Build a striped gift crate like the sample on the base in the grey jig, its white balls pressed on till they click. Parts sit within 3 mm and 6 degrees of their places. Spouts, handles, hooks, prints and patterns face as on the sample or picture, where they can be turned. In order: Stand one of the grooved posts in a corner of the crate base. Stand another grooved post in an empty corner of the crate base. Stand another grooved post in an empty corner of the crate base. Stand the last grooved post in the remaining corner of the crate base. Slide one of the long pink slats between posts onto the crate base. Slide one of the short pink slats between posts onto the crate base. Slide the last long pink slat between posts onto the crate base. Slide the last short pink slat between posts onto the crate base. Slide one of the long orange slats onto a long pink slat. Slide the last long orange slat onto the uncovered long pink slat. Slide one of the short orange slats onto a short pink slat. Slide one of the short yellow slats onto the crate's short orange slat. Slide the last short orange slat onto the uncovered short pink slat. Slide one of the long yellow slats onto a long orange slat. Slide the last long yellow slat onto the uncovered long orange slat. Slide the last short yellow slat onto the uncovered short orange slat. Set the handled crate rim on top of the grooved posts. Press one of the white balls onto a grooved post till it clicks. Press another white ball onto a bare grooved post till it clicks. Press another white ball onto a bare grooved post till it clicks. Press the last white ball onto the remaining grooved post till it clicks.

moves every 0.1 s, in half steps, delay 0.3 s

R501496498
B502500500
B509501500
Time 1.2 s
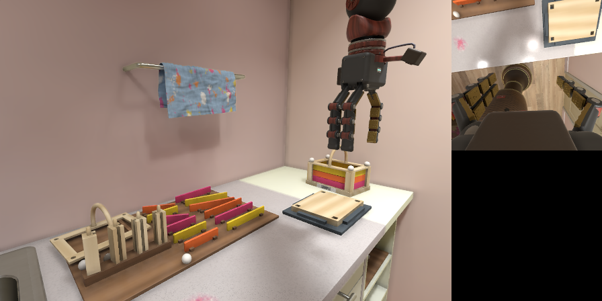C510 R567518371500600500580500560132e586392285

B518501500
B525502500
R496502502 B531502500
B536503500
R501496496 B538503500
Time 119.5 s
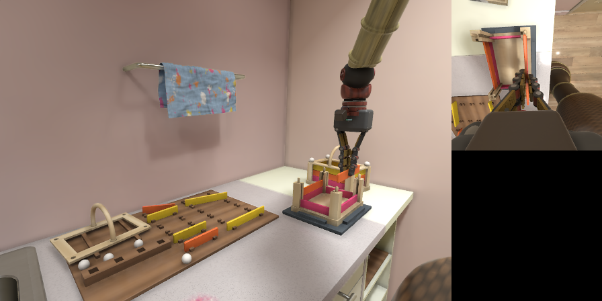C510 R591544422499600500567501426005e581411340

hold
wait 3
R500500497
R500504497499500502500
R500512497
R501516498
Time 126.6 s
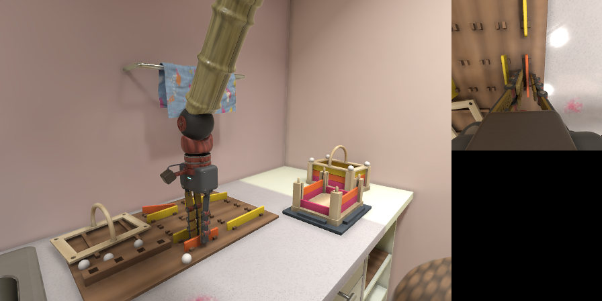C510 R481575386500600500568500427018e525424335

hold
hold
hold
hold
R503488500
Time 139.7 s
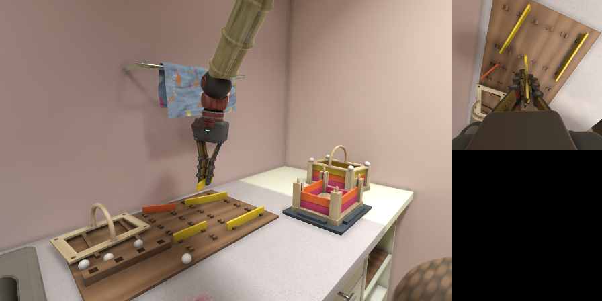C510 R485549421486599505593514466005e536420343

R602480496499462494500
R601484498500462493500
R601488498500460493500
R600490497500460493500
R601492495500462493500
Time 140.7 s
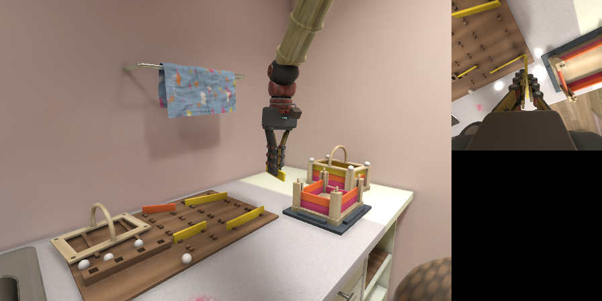C510 R537542420495600498594506534005e559411339

R582506496502468494500
R564506495502476497500
R542504497502484497500
R525500496502490497500
R512498497
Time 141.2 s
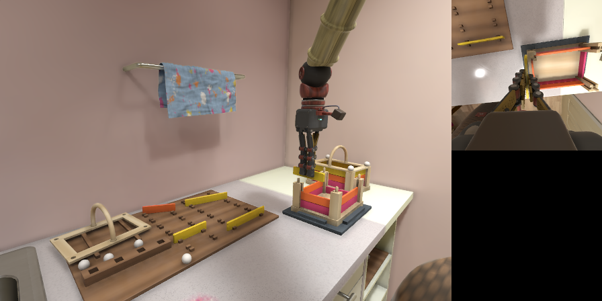C510 R561544420499600499579502562005e568410338

R505498496500498500500
hold
hold
hold
hold
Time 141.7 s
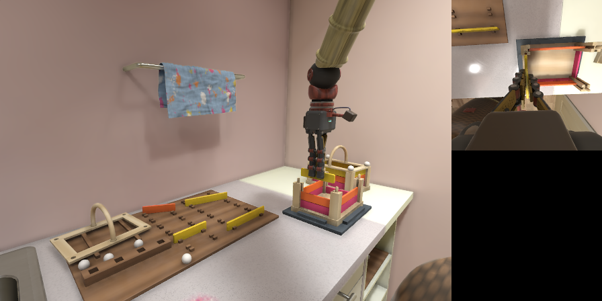C510 R566545420500600500574500567005e570410338

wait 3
R498500499
R497510498498500499500
R497518498
R498522496
R500518497
R500516497
R500510497
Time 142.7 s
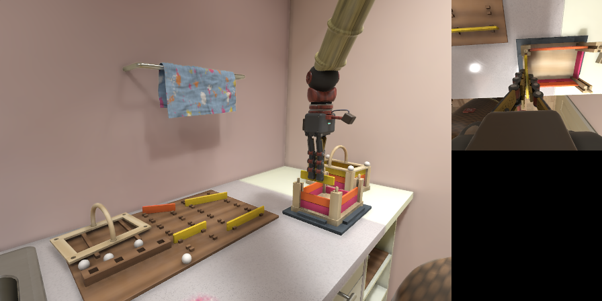C510 R566546420500600499574501567005e570411340

hold
hold
hold
R500500497
R500508497
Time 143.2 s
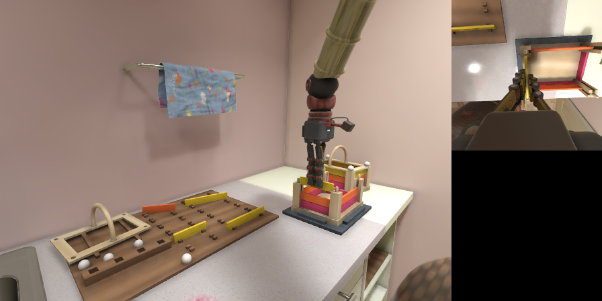C510 R566551420500600499574501567005e570413342

R500516497
R500518497
R500516497501500498512
R500510497
R499506494
hold
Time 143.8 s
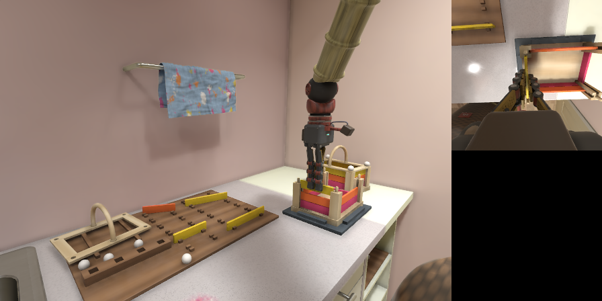C510 R566555420500600499574501567005e570414344

hold
hold
hold
hold
hold
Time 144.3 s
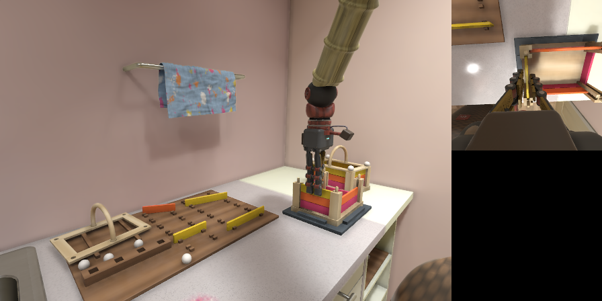C510 R566557420501600499574500567015e570415344

R500488497
R500476497
R496456499
R488440499500498500500
R467434501501492498500
R442440502502486497500
R416454505504480498500
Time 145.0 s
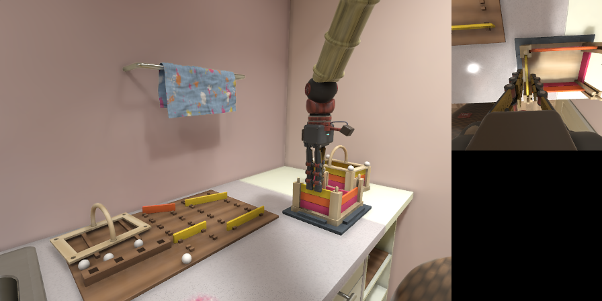C510 R566553420501600499574500567018e570413342

R400470508504476498500
R392484507505474496500
R391496509505472496500
R391504506507472498500
R392510507507474498500
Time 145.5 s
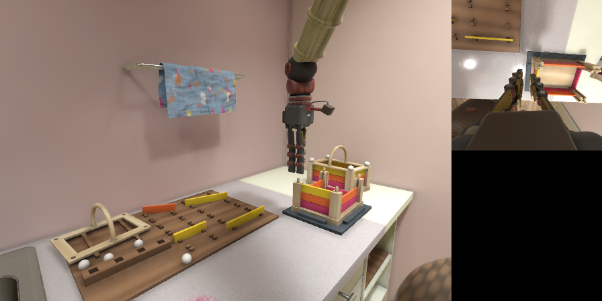C510 R549540422503600502564497576018e562409337

R392514507506474499500
R392518507506474499500
R394522509507474500500
R395524507507474500500
R395526507507474500500
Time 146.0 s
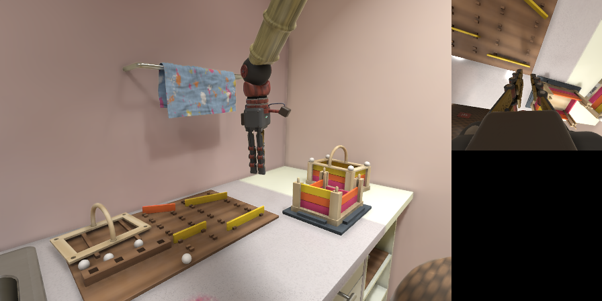C510 R520542424505600508544490590018e549412339

R395528507507472500500
R397532508507474500500
R398532509507474500500
R398532509509474502500
R398532509508474503500
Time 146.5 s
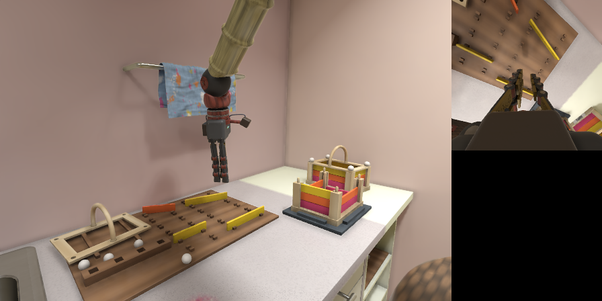C510 R492549427504599515521485597018e534421343

R400536508508474503500
R400536511508474503500
R406536510506476502500
R417530508506478502500
R436524505505482504500
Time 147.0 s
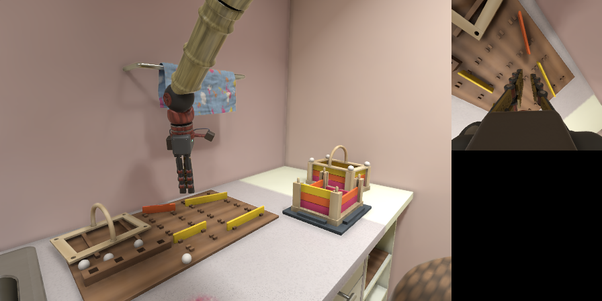C510 R464558429500598521498479598018e519433346

R461514506505488504500
R480504503
R492500501500498503500
R497498500500498503500
hold
